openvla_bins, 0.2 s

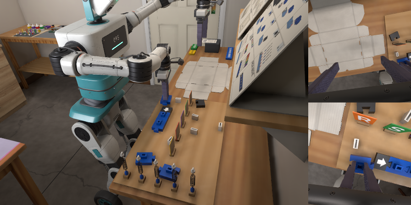R 64 -34 1179, 9 82 56, -21 57 -80, 23. L 265 -349 1214, 8 82 56, -37 55 -75, 128. Base. Camera 700, -8 -82 -56

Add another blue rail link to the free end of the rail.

121 130 100 128 130 131 0 128 128 128 128 128 128 255 128 128 128
